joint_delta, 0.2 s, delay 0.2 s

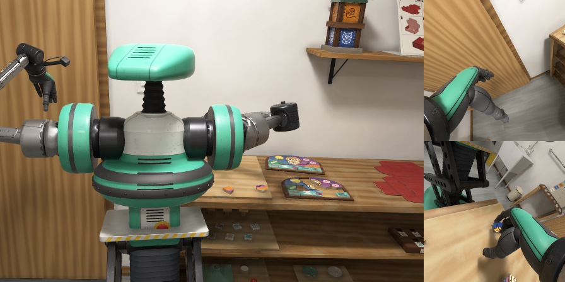R joints 107 58 -111 106 129 -67 -85, 406 -157 68, -1 1 -100, -48 88 1, 49, tips 15 3 124, 15 90 125, 7 44 74, -10 40 66, -22 39 59. L joints 90 88 -46 115 87 -88 27, 447 373 330, 1 0 -100, -100 0 -1, 96, tips 15 12 123, 21 -106 124, 4 -106 125, -13 -107 122, -28 -104 102. Torso joints 216. Base. Camera -942 15 681, 93 -17 -33, -16 -99 5

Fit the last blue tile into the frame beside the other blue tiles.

R461338519416519486441499t500500500i500500500m500500500r500500500l500500500 L501499501501501498501500 T499 B500500500
